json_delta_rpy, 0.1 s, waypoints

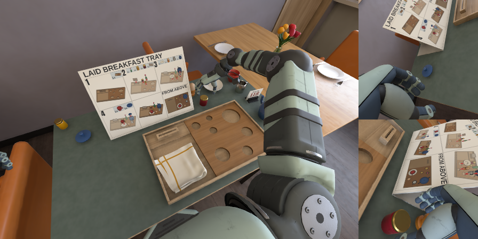R 560 -395 84, -1 -1 -100, 42 91 -1, 62, tips 13 2 105, 18 76 106, 3 76 105, -11 77 102. L 435 330 203, 0 0 -100, -77 64 0, 28, tips 13 -19 104, 17 -60 105, 3 -60 105, -11 -60 102. Base. Head -26 53. Camera 120 -32 604, 54 -27 -80, -44 -90 0

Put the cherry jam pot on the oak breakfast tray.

{"right": {"position": {"x": 3.9, "y": 4.5, "z": -28.0}, "rotation": {"roll": 0.2, "pitch": 0.4, "yaw": -0.5}, "grip": 0.66, "thumb": {"thumb_x": 0.0, "thumb_y": 4.0, "thumb_z": 0.0}, "index": {"index_x": 0.0, "index_y": -4.0, "index_z": 0.0}, "middle": {"middle_x": 1.0, "middle_y": -4.0, "middle_z": 0.0}, "ring": {"ring_x": 0.0, "ring_y": -4.0, "ring_z": 0.0}}, "left": {"position": {"x": 0.7, "y": 0.1, "z": -0.4}, "grip": 0.37, "thumb": {"thumb_x": 0.2, "thumb_y": 0.9, "thumb_z": 0.6}, "index": {"index_x": 0.0, "index_y": -0.7, "index_z": 0.7}, "middle": {"middle_x": -0.1, "middle_y": 0.1, "middle_z": 0.1}, "ring": {"ring_x": -0.2, "ring_y": -0.1, "ring_z": 0.0}}, "base": {"forward": -0.3, "left": 0.0, "turn_left": 0.0}}
